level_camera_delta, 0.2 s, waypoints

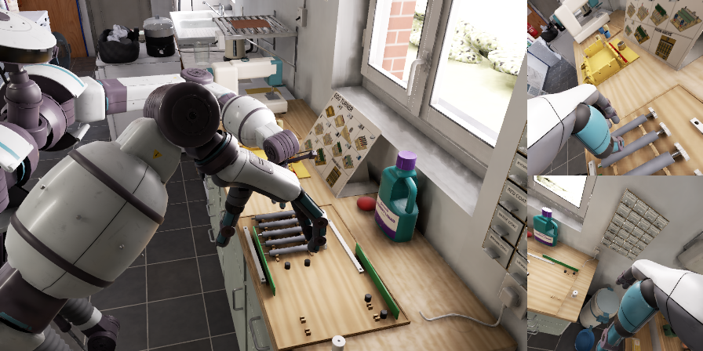R 10 444 539, 0 100 0, 100 0 4, 119, tips 21 -14 152, 30 130 154, 6 130 155. L 63 829 1199, 6 98 -20, 24 -21 -95, 29, tips 21 -33 153, 29 -83 155, 6 -82 155. Base. Camera 922, 0 52 85, 100 -1 0

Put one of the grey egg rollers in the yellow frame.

R500499501500500500500t500500500i500500500m500500500 L499513498499500500501t500500500i500500500m500500500 B500500500
